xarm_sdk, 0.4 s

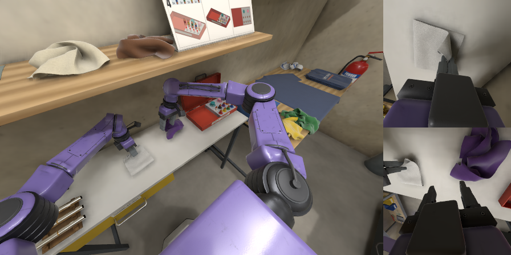R 558 -233 120, 4 26 -97, 26 -94 -24, 60. L 570 -26 34, -11 -2 -99, 98 14 -11, 6. Base. Head -38 48. Camera 112 -49 616, 53 -41 -74, -62 -79 0
right.set_servo_cartesian([558.1, -233.2, 120.2, -166.1, -5.7, 14.0])
right.set_gripper_position(541)
left.set_servo_cartesian([570.1, -25.5, 33.9, -173.5, -0.1, 98.4])
left.set_gripper_position(55)
base.move(0.0, 0.0, 0.0)
head.move(-38.1, 48.0)

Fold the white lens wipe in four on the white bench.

right.set_servo_cartesian([558.1, -233.3, 120.2, -166.2, -5.7, 14.0])
left.set_servo_cartesian([581.8, -24.4, 27.8, -171.9, -0.2, 97.0])
left.set_gripper_position(53)
base.move(-0.1, 0.0, 0.0)
